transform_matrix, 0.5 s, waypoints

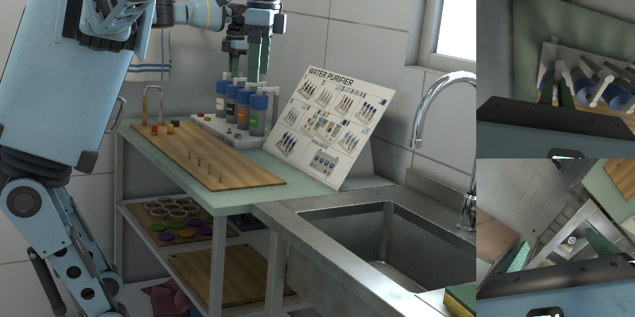R 334 -371 353, -1 0 -100, 42 91 0, 110. L 537 627 185, -1 0 -100, 21 -98 0, 11. Base. Camera -19 -1566 543, 25 93 -28, 97 -24 6
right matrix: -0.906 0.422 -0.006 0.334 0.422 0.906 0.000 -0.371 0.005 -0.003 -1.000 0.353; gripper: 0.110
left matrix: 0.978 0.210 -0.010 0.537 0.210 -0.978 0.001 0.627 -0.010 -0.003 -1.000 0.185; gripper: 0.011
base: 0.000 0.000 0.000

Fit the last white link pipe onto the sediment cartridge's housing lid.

right matrix: -0.909 0.418 -0.003 0.334 0.418 0.909 0.006 -0.371 0.005 0.004 -1.000 0.353
left matrix: 0.978 0.209 -0.009 0.537 0.209 -0.978 0.001 0.627 -0.009 -0.002 -1.000 0.175; gripper: 0.000
